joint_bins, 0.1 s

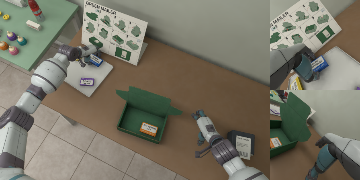R joints 55 75 -70 120 47 -35 32, 575 -295 177, 12 7 -99, 88 45 14, 119, tips 22 -14 152, 30 129 154, 6 130 155. L joints 45 39 -32 63 58 -46 -15, 817 434 26, 5 -2 -100, -96 27 -5, 56, tips 22 -28 153, 30 -108 155, 6 -100 154. Torso joints 561. Base. Camera 221 -93 1260, 37 14 -92, 37 -93 0

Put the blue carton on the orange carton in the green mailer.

128 128 128 128 128 128 128 255 128 128 128 128 128 128 128 128 128 126 129 129 130 130 131 127 114 128 129 128 128 126 128 128 126 128 128 128 128 128
